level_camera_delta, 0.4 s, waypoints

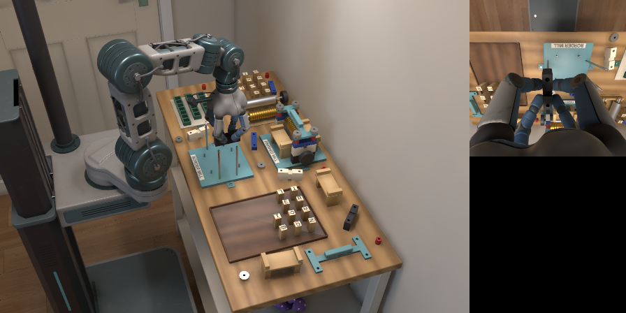R -21 952 1135, 0 100 0, 46 0 89, 26, tips 0 -23 156, 21 0 156, 0 22 156, -22 0 156. Base. Camera 1141, 0 68 74, 100 0 0

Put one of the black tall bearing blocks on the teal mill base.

R502592501500501501485t500511495i482500491m499482491r519500490 B500500500
